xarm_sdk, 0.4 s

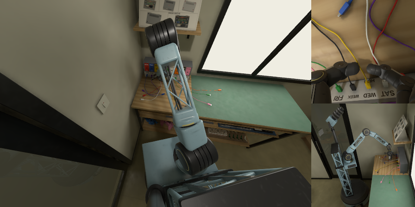R 808 -66 856, 8 -14 -99, 65 76 -6, 13, tips 0 -19 158, 30 125 157, 0 17 160, -30 129 152. Base. Camera 11 189 1626, 56 -12 -82, -21 -98 0
arm.set_servo_cartesian([807.8, -66.1, 856.5, -176.8, 8.7, 139.8])
arm.set_gripper_position(74)
arm.move_thumb(0.0, -19.4, 158.4)
arm.move_index(30.3, 124.8, 156.8)
arm.move_middle(0.0, 17.1, 160.1)
arm.move_ring(-30.3, 129.4, 152.3)
base.move(0.0, 0.0, 0.0)

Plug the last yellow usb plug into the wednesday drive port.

arm.set_servo_cartesian([713.3, -7.1, 842.8, -181.3, 8.0, 105.2])
arm.set_gripper_position(75)
arm.move_thumb(0.0, -19.3, 158.3)
arm.move_index(30.3, 125.0, 156.6)
arm.move_middle(0.0, 17.9, 160.2)
arm.move_ring(-30.3, 125.2, 156.4)
